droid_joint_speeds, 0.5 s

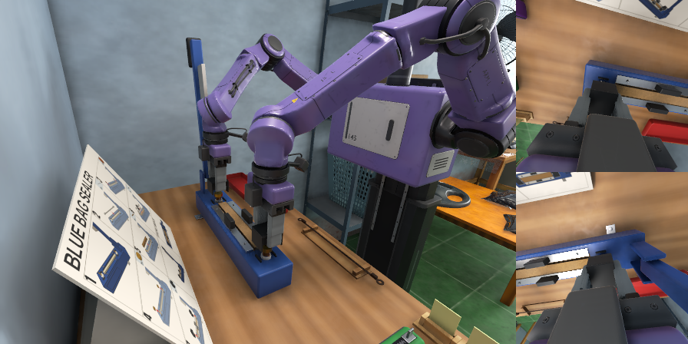R joints 130 18 34 89 -24 -70 56, 551 -155 919, 0 0 -100, 0 -100 0, 41. L joints 137 -1 19 87 1 -61 42, 546 118 918, 0 0 -100, 1 -100 0, 41. Torso joints 703. Base. Camera 788 493 1231, -46 -81 -37, -87 49 3

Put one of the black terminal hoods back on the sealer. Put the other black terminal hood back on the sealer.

[0.00, 0.00, 0.00, 0.00, 0.00, 0.00, 0.00, 0.67, 0.00, -0.01, 0.00, -0.01, 0.01, -0.01, 0.00, 0.67, -0.002, 0.000, 0.000, 0.000]
